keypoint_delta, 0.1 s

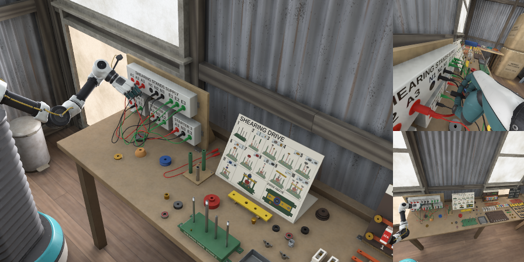R -280 1041 1701, 49 86 15, 66 -25 -71, 1, tips 18 35 106, 19 57 107, 6 45 63, -10 43 56, -22 41 51. Base. Camera 1271, 0 59 81, 100 0 0

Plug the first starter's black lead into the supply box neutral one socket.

R525503518504500495498502502t501506498i501494497m500499500r500500500l501499501 B500500500
